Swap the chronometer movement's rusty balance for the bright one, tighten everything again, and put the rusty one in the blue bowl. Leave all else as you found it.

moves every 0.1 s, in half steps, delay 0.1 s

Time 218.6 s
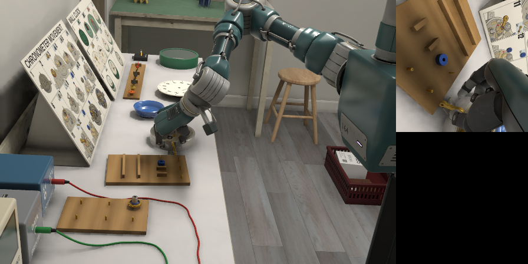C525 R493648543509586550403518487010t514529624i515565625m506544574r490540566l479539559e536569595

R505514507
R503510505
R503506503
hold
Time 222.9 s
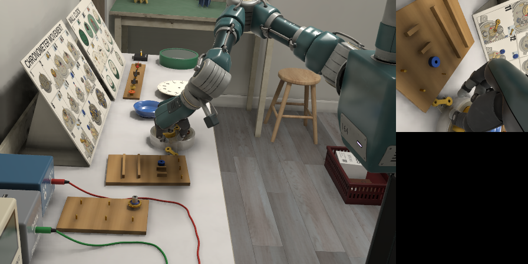C525 R493642542509586550403518487010t515529624i515565625m507544573r491540565l478539560e537567595

R502506504484486497500t500502500i500499500m500499501
R502508507477480496500t501506499i501494499m500499499r500501499l501500499
R503508508471476496500t500501500i500499500m500500501r500500501l501500500
R503508508471474496500t500504499i500496499m499500500r501500500l500500499
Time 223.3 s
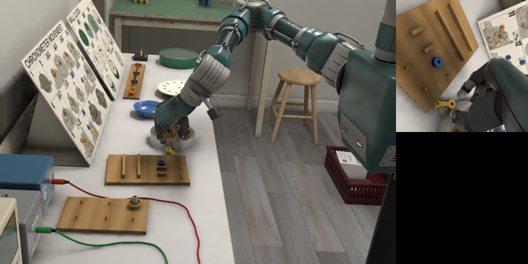C525 R493644543507592539405518474005t515533624i516562625m507543573r490540565l479539559e542569601

R502510507471474496500t499498501i499501501m499500501r500500501l500501500
R500512506471474496500t500502500i500498500
R500510506473476498500t500498501i500501501l500500501
R502506507477482499500t500499500
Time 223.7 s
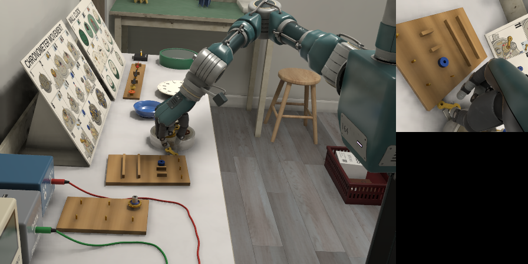C525 R493646543503598521412513454004t515533624i516561625m506543574r490540566l479540559e554575611

R502508504484488500500
R502516501493494499500
R501518498
hold
